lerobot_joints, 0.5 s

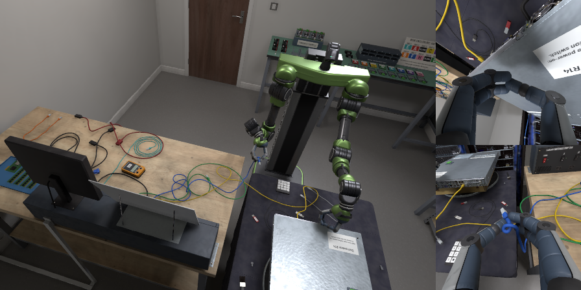R joints 28 -3 141 68 -96 67, 519 -260 982, 90 9 -43, 10 -100 0, 4, tips 0 -9 145, 12 8 145, -12 16 147. L joints -5 63 52 -8 -77 -122, 853 109 983, 19 -44 -88, 73 66 -18, 0, tips 0 4 128, 12 -4 130, -12 -4 130. Torso joints 480. Base. Camera 1595 -337 2107, -70 -12 -70, -25 96 8
{"right_j1.pos": 28.2, "right_j2.pos": -2.7, "right_j3.pos": 141.4, "right_j4.pos": 67.9, "right_j5.pos": -95.6, "right_j6.pos": 66.6, "right_grip.pos": 3, "right_thumb_x.pos": 0.0, "right_thumb_y.pos": -8.5, "right_thumb_z.pos": 144.7, "right_index_x.pos": 11.5, "right_index_y.pos": 8.4, "right_index_z.pos": 145.3, "right_middle_x.pos": -11.5, "right_middle_y.pos": 16.3, "right_middle_z.pos": 146.9, "left_j1.pos": -5.0, "left_j2.pos": 63.1, "left_j3.pos": 51.6, "left_j4.pos": -8.3, "left_j5.pos": -77.1, "left_j6.pos": -121.7, "left_grip.pos": 0, "left_thumb_x.pos": 0.0, "left_thumb_y.pos": 4.2, "left_thumb_z.pos": 128.4, "left_index_x.pos": 11.5, "left_index_y.pos": -4.3, "left_index_z.pos": 130.3, "left_middle_x.pos": -11.5, "left_middle_y.pos": -4.3, "left_middle_z.pos": 130.5, "t1.pos": 479.5, "forward.pos": 0.0, "left.pos": 0.0, "turn_left.pos": 0.0}

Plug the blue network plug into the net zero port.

{"right_j1.pos": 28.5, "right_j2.pos": -2.7, "right_j3.pos": 141.4, "right_j4.pos": 68.1, "right_j5.pos": -95.8, "right_j6.pos": 66.5, "right_grip.pos": 0, "right_thumb_x.pos": 0.0, "right_thumb_y.pos": 3.7, "right_thumb_z.pos": 139.3, "right_index_x.pos": 11.5, "right_index_y.pos": -7.2, "right_index_z.pos": 137.8, "right_middle_x.pos": -11.5, "right_middle_y.pos": 16.8, "right_middle_z.pos": 146.8, "left_j1.pos": -5.2, "left_j2.pos": 63.0, "left_j3.pos": 51.9, "left_j4.pos": -8.4, "left_j5.pos": -77.3, "left_j6.pos": -121.6, "left_grip.pos": 0, "left_thumb_x.pos": 0.0, "left_thumb_y.pos": 3.5, "left_thumb_z.pos": 127.7, "left_index_x.pos": 11.5, "left_index_y.pos": -3.6, "left_index_z.pos": 129.8, "left_middle_x.pos": -11.5, "left_middle_y.pos": -3.7, "left_middle_z.pos": 129.9, "t1.pos": 479.5, "forward.pos": -3.0, "left.pos": -20.7, "turn_left.pos": 0.3}
